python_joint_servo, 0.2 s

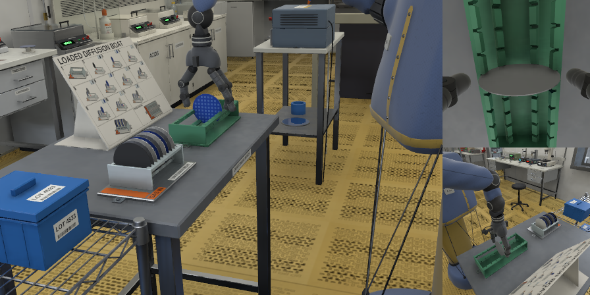R joints 122 36 -122 118 -68 17 16, 675 -184 88, 0 0 -100, -88 47 0, 129, tips 0 -66 176, 15 69 178, -15 103 172. Torso joints 609. Base. Camera 630 1396 505, 0 -94 -34, -100 1 -4
arm.servo_j([2.134, 0.631, -2.130, 2.064, -1.185, 0.292, 0.286])
arm.gripper.move(0.129)
arm.move_thumb(0.000, -0.066, 0.176)
arm.move_index(0.015, 0.069, 0.178)
arm.move_middle(-0.015, 0.103, 0.172)
torso.move(0.609)
base.move(0.000, 0.000, 0.000)

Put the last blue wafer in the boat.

arm.servo_j([2.127, 0.634, -2.131, 2.063, -1.182, 0.286, 0.284])
arm.move_index(0.015, 0.068, 0.179)
